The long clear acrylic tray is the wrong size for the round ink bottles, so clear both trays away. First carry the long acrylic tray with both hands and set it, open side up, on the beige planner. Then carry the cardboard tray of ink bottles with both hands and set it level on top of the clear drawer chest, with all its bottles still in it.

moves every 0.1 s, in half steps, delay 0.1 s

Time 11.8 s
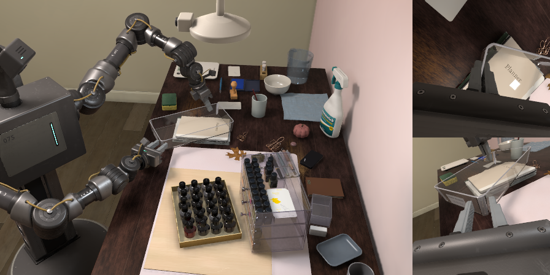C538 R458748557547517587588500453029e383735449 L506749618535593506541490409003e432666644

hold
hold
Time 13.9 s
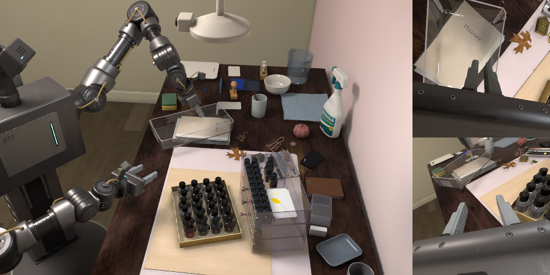C538 R452737499554529579582501443054e363720408 L497733578542590508532494406012e445646623

R532506382491510506500 L510508388504510493500e566466388
R537508385491508506500 L509508388504510493500e558472382
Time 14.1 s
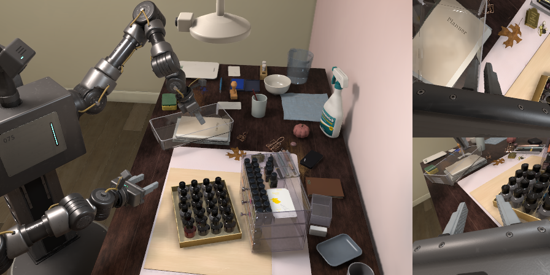C538 R456738487556533576580501440054e360717405 L498734567544589509529495404012e451643611

R544508390491508506500 L509508388504508493500e548474374
R550508390491510506500 L509508388505508495500e544484373
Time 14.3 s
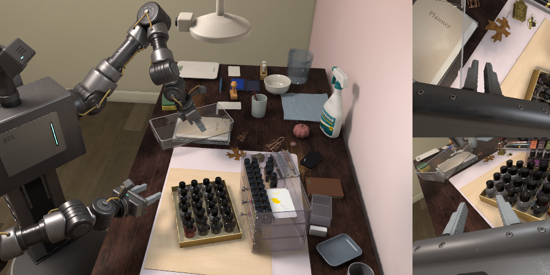C538 R460739476557536574579501438054e359713404 L499735556547588509526496404012e457640599

R555510391491510506500 L509508388505510495500e546500383
R555514393491510506500 L510508388505510495500e546514389
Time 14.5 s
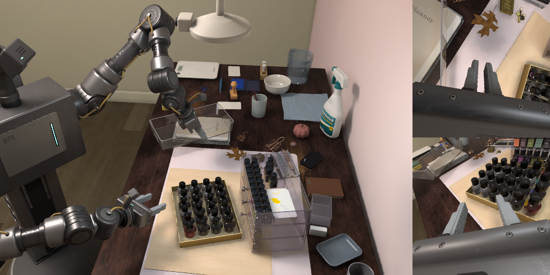C538 R465740465559539571577501436054e361710404 L500736545548587510523498403012e461639587

R550526398491508504500 L509514390505508495500e538518389
R544542406493506504500 L508520393503508495500e529524389
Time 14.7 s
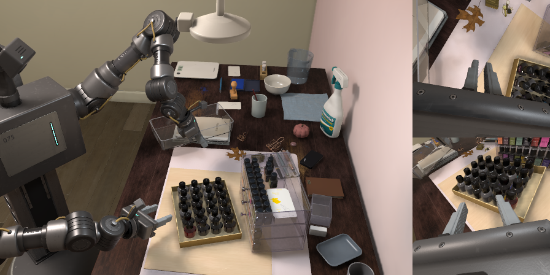C538 R470742455560542568575501434054e363708406 L501737534550586510520499402012e465641575

R532556415 L505526400503506495500e528532400
R523564430 L506532412
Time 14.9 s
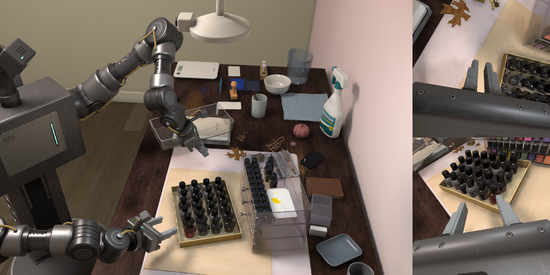C538 R474749445560544567574500433054e367708409 L502741522552585510518500402012e468644565

R514558451500502500500 L504530435
R510542468 L503522456
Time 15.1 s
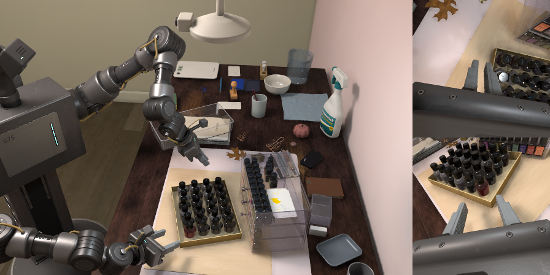C538 R476753441560544567574500433054e369710413 L503743517552585510518501402012e469646557

R502522485 L501510479
R501506496
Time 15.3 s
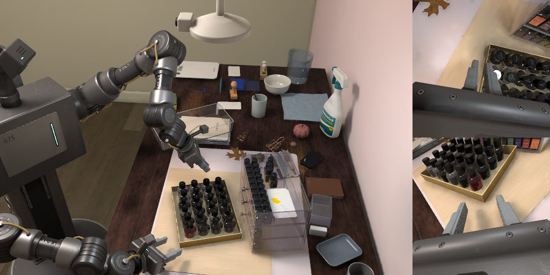C538 R476756439561543567574501432054e370712414 L503745514552585510518500402012e469647554

hold
hold
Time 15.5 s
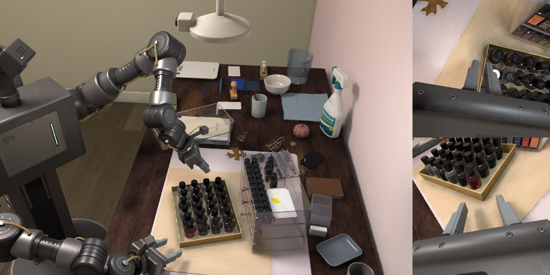C538 R476756439561544566574500432054e370712414 L503745514552585510518500402012e469647554

hold
R500502502 L503512503e510512506
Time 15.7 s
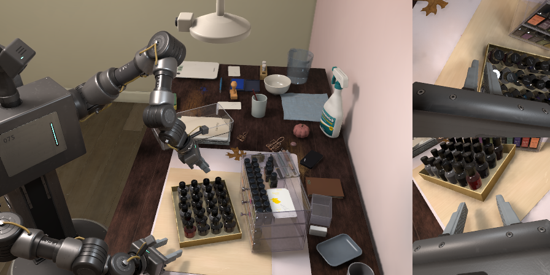C538 R476756439561544566574500432054e370712414 L503745514552585510518500402012e469647554

R501504504 L506524507
R503508505 L513536509
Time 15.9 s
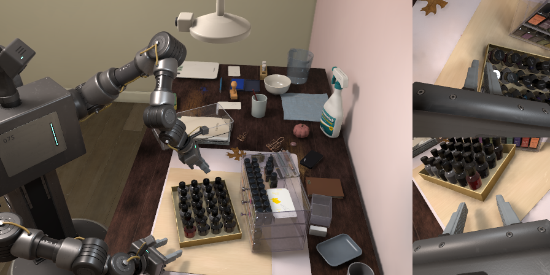C538 R476756439561544566574500432054e370712414 L503747514552585510518500402012e471649554

R504510507 L518540506
R504512509 L517538502e520534499
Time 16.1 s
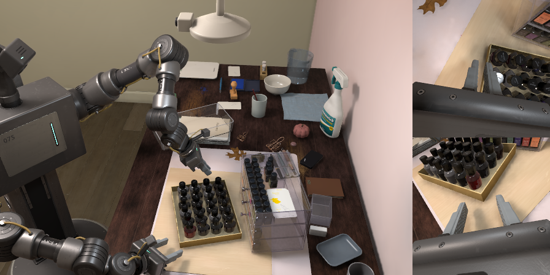C538 R477757440561544566574500432054e371713415 L505751515552585510518500402012e472652554

R505514513 L514530497e520532499
R508516515 L510516489e515526496
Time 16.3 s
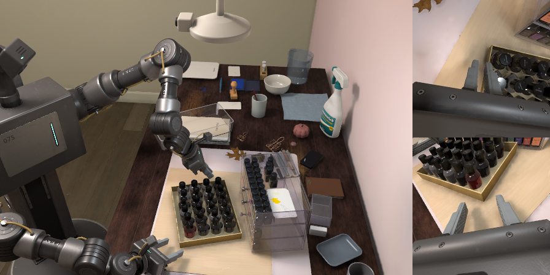C538 R477758441561544566574500432054e371713416 L506754515552585510518500402012e474655554

R508514515 L505506480e508518490
R507512513 L502500477
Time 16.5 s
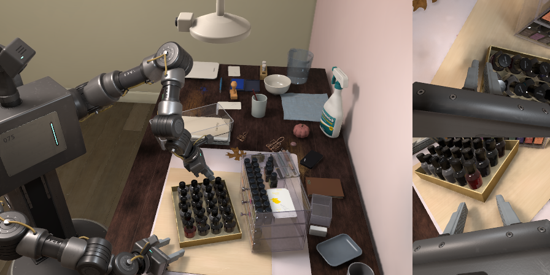C538 R478760442561544566574500432054e372714417 L507755513552585510518500402012e475657553

R509508510 L502500477
R509506512 L501500489
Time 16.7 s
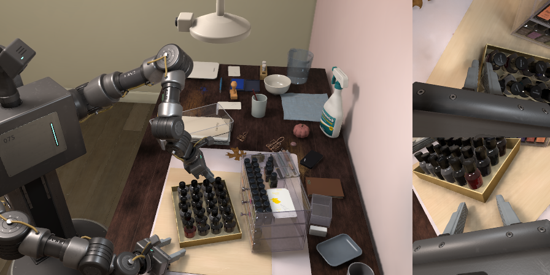C538 R479761444561544566574500432054e373715419 L507755511552585510518500402012e475658551

R509504512 L499504504
R509502510 L499512511
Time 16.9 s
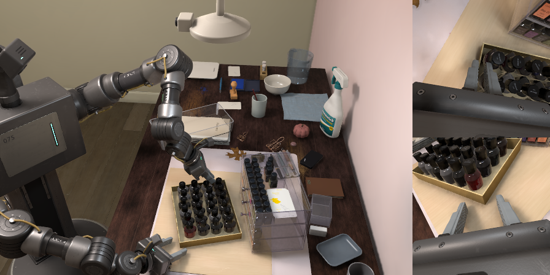C538 R480761444561544566574500432054e374715420 L507755511552585510518500402012e475658551

R509502510 L500520508
R509502510 L499526502
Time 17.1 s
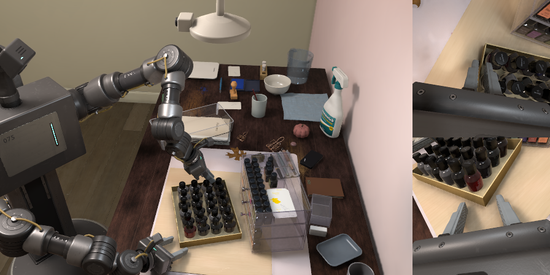C538 R481761445561544566573500432054e375715421 L507757512552585509518500402012e476659551

R507502511 L498526500
R508502506 L500532500
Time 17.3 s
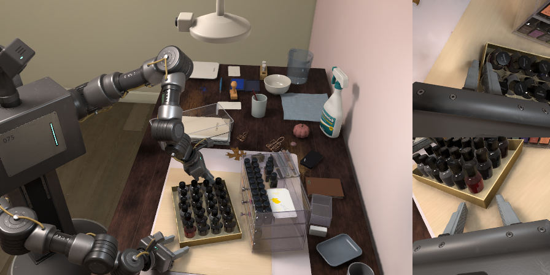C538 R481761446561544566574500432054e376715422 L507757512554584509518499402012e476659550

R509504504 L504534499
R509506502 L503534497
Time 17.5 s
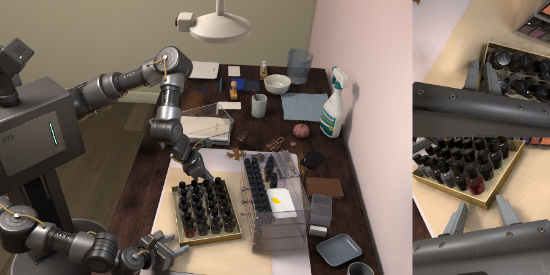C538 R481761447561543566574500432054e377715423 L507758512555583509518498402011e476660550

L503532497
hold
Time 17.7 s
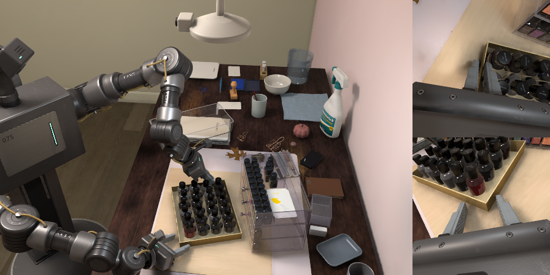C538 R482761447561543566574500432054e377716424 L507760512554584509518499402012e477661549

hold
L500498498
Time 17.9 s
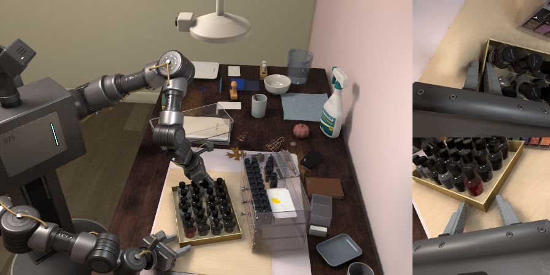C538 R482761447561543566574500432054e377716423 L507762512553585510518500402012e477662549

R498504500498500500480 L500498498500500500488
hold
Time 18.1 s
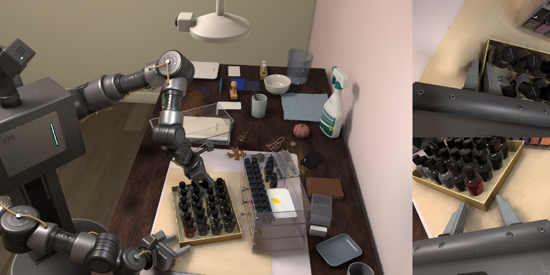C538 R482761447561543566574500432054e377716423 L507762512552585510518500402012e477662549

hold
R500504498500500502500
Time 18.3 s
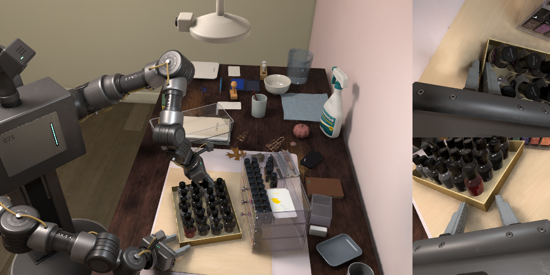C538 R482761447561544566573500432040e376715423 L507762512552585510518500402002e477662549

hold
hold
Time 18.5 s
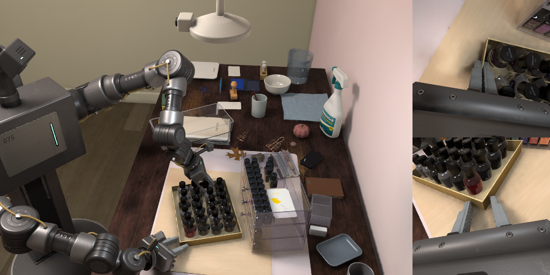C538 R482761446561544566573500432035e377715423 L507762512552585510518500402002e477662549

hold
hold
